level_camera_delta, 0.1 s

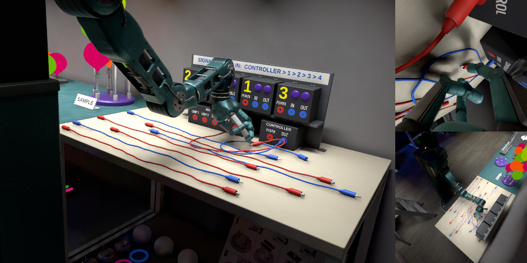R 186 341 1066, 65 74 -20, 68 -68 -27, 33, tips 0 30 107, 19 11 152, -19 11 152. Base. Camera 367, 2 29 96, 100 -8 0

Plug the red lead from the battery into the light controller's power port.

R500487499503500498501t500500500i500500500m500500500 B500500500
